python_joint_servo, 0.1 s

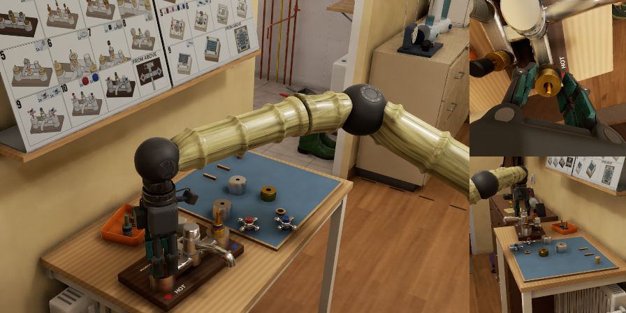R joints 114 16 67 67 117 85 11, 903 -9 90, 0 0 -100, -57 82 0, 50. Torso joints 460. Base. Camera 577 797 781, 19 -87 -46, -97 -23 3
arm.servo_j([1.989, 0.272, 1.175, 1.164, 2.049, 1.489, 0.187])
arm.gripper.move(0.050)
torso.move(0.460)
base.move(0.000, 0.000, 0.000)

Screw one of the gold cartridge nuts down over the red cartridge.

arm.servo_j([1.960, 0.279, 1.226, 1.159, 2.007, 1.517, -0.247])
